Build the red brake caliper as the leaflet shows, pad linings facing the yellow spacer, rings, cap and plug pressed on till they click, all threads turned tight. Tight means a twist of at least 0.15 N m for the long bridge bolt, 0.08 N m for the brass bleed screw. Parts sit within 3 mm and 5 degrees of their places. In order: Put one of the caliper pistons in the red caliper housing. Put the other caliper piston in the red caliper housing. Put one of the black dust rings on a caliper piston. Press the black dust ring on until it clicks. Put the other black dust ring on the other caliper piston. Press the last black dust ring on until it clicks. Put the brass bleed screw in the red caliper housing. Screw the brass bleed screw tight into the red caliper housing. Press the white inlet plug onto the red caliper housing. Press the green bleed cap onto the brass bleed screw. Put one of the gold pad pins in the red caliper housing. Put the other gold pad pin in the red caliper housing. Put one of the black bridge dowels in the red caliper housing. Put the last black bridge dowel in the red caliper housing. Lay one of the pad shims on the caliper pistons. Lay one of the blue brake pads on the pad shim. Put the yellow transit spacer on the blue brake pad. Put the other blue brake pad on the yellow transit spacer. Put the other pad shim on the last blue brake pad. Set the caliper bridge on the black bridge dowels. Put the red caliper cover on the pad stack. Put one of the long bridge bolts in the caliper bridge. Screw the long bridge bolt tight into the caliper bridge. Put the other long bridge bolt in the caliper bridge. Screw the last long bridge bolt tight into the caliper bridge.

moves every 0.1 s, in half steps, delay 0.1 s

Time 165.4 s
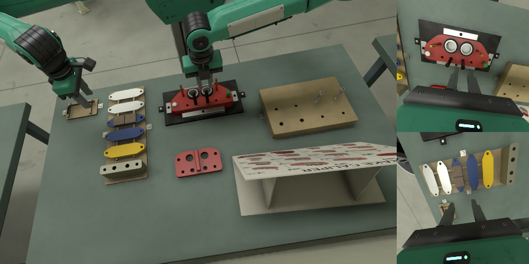C563 R396639354500600500514500401041e322589410 L488650369501600501599499513022e578579388

R502460502e500458498 L502462502e500462500
R502458502e500462498 L501462504e500464500
R501466504e500466498 L501466504e500470498
R501460504e500460498 L500460502e500464498
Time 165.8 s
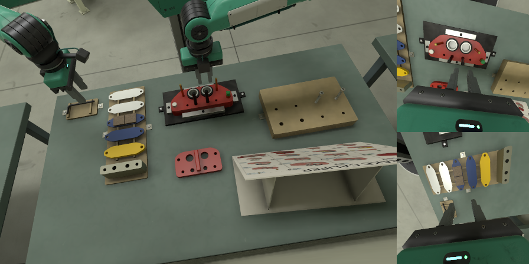C563 R397632354500600500514500401041e322583410 L488643369501600501599499513022e578573388

R500454502e500454498 L500454502e500458500
R500456502e502458498 L501458504e500460500
R503460504e502462498 L503462504e500466500
R503466504e502464498 L502466502e500470498
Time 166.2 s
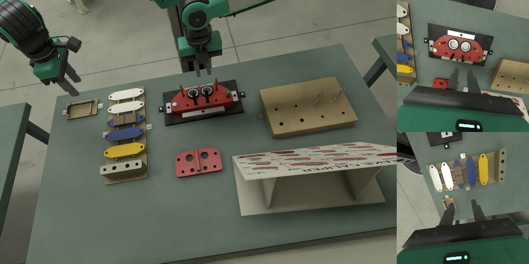C563 R396622354500600500514500401041e322572410 L488634369501600501599499513022e578562388

R502464502e502462498 L500462502e500466498
R500460502e502460498 L500460502e500462500
R501464504e500464498 L501464504e500466500
R501464504e502466498 L503466504e500470498
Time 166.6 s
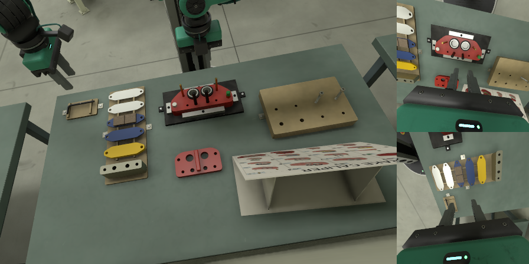C563 R396616354500600500514500401041e322566410 L488627369501600501599499513022e578556388

R502458502e502460498 L502460502e500464498
R502456502e502456498 L502458502e500460500
R503462504e502462498 L501464504e500464500
R501468504e500468498 L501468504e500470498
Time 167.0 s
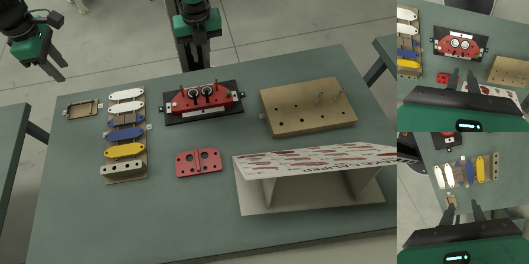C563 R396608354500600500514500401041e322558410 L488619369501600501599499513022e578548388

R500470502e500462498 L500470502e500470498
R500476502e500464498 L500476502e500474498
hold
hold
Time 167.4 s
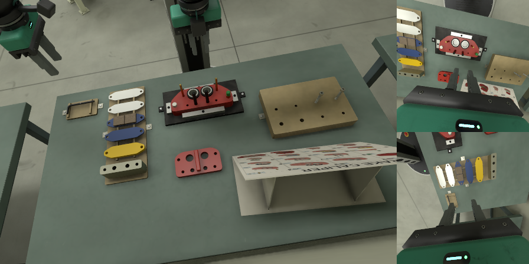C563 R396601354500600500514500401041e322550410 L488612369501600501599499513022e578541388

R503496504
hold
hold
R502510510500500500513 L515500503498500500505
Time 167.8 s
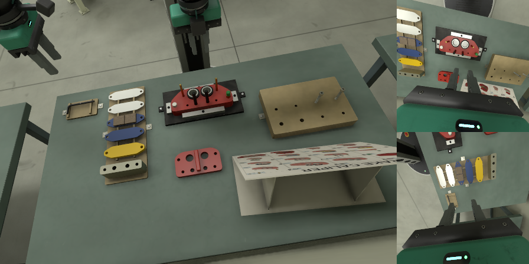C563 R396601354500600500514500401041e322551410 L488613369501600501599499513022e578541388

R504528518 L533508501
R508552531 L559520498
R510572541 L581528496
R511586547 L595534497
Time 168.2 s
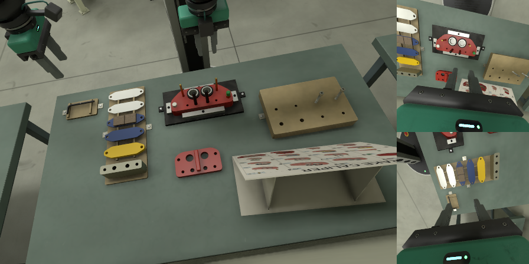C563 R397610358500600501514500401054e321554412 L497616368500600500599500513027e588544393

R512592549 L600536498
R510596551 L602538498e574516552
R510594551498502500500 L599536496e568514554
R510592549e504506489 L599538496e562518553
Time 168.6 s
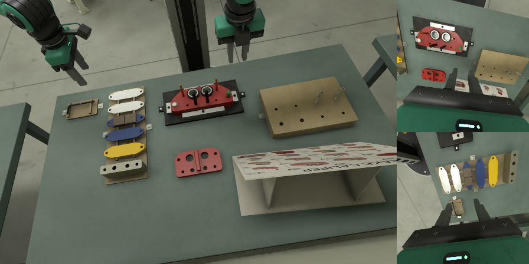C563 R399628367500600501514501401054e320556414 L516623367500600500599500513027e600547401

R510594549e509514482 L601540496e558520554
R512594549e511516473 L601538496e554518554
R512594549e513520465 L599538496e550518553
R510594549e517526462 L597542497e543518552
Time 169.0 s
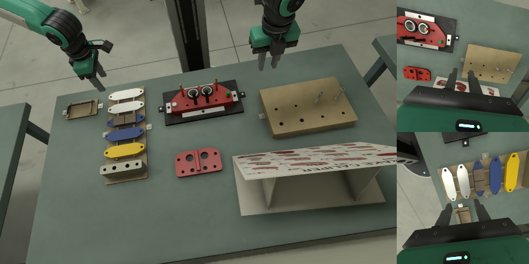C563 R402652379500600500513500401054e323559408 L540632366500600500599500513027e615552417

R510592547e520532459 L599542496
R508582541 L597542497
R507572535 L597544497
R505550524 L595546497
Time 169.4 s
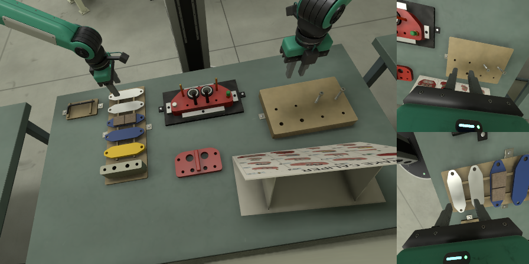C563 R403669387500600500513500401054e326564402 L558641364500600500599500513027e621555425

R502528512 L593546497
R501510506 L579546498
L561542500
L539532500
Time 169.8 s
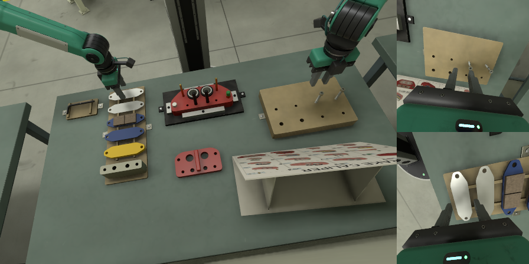C563 R404677391500600500513500401054e328568398 L577651363499600500599501513027e626559434

L518522500
L506512501
hold
hold
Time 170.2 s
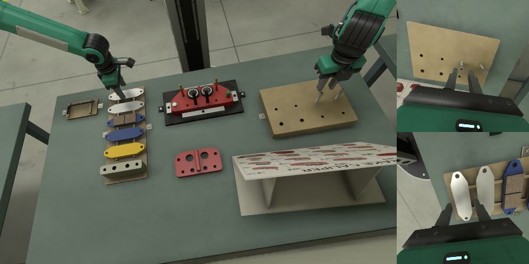C563 R404677391500600500513500401054e328568398 L583657363500600500599500513027e626562435

R500500502
hold
hold
L498498502
hold
L498498502
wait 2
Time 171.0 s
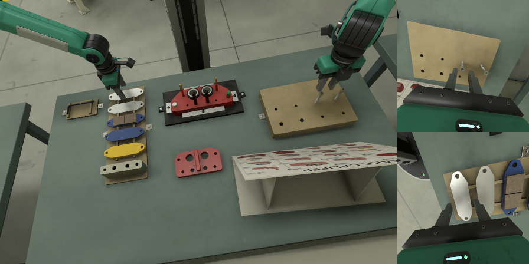C563 R404677391500600500513500401054e328568398 L583657363500600500599500513027e626562435

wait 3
R500504502500498500500
R503512504
R503520504
R503524504
R500520502
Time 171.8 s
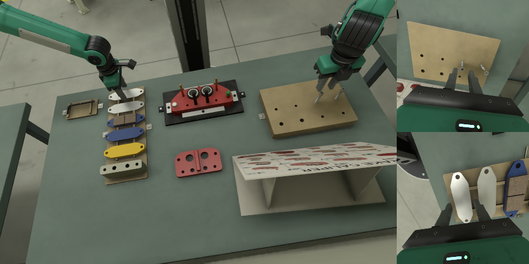C563 R404680391500600500514500401054e330569396 L583657363500600500599500513027e626562435

R500514502
R500506502
hold
hold
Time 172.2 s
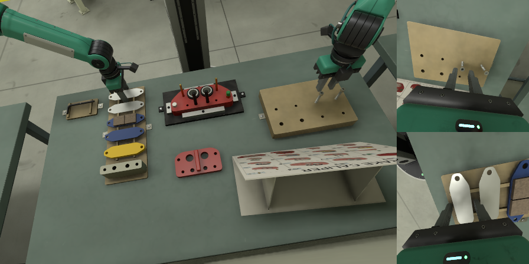C563 R404683391500600500514500401054e331571395 L583657363500600500599500513027e626562435

R500498502500500500476
hold
hold
hold
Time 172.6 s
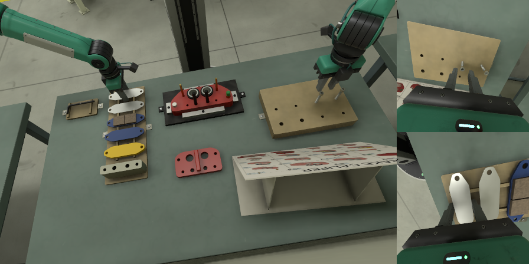C563 R404683391500600500514500401043e331571395 L583657363500600500599500513027e626562435

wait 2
R500484502
R502466502
R520448500
R544438497
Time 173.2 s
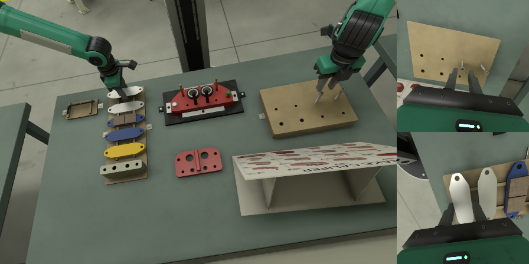C563 R405678391500600500514500401043e330570396 L583657363500600500599500513027e626562435

R570434492
R587436488
R598442488e566510413
R602446490
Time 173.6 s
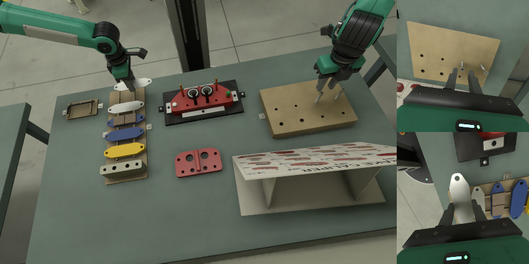C563 R421665389500600500514500401043e335570388 L583657363500600500599500513027e626562435

R602450488
R604454489
R606458489
R605462487e606502428
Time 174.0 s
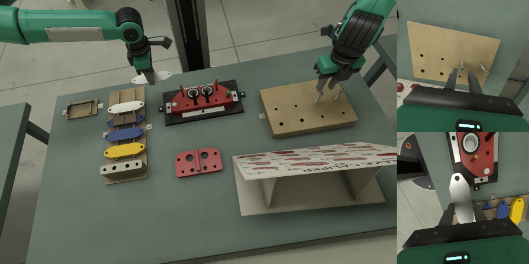C563 R443655386500600500514500401043e353573369 L583657363500600500599500513027e626562435

R607466486500502498500e610500437 Le498494492
R607470486e612502447
R606482489e609504455
R600496490
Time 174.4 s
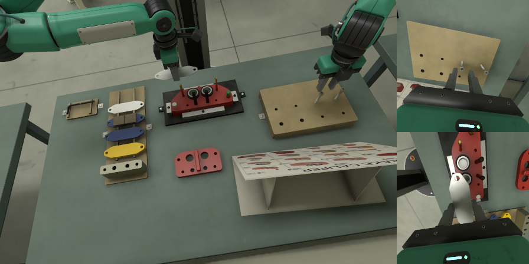C563 R466648382500600500513500401043e377574355 L583657363500600500599500513027e626561435

R576516491
R548532494
R520536498
R504528501
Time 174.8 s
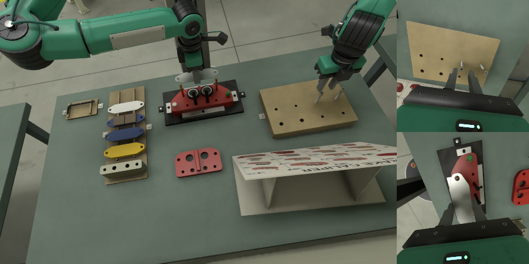C563 R481653380500600500513500401043e395577351 L583657363500600500599500513027e626561435

R496516503
hold
hold
hold
hold
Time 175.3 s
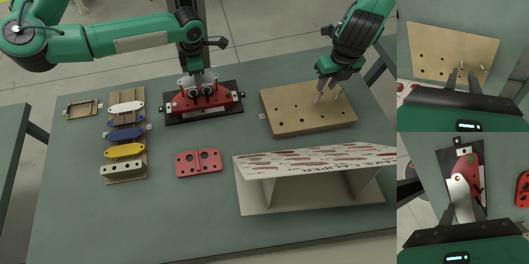C563 R481656381500600500513500401043e396580351 L583657363500600500599500513027e626561435

hold
R496498499
hold
hold
hold
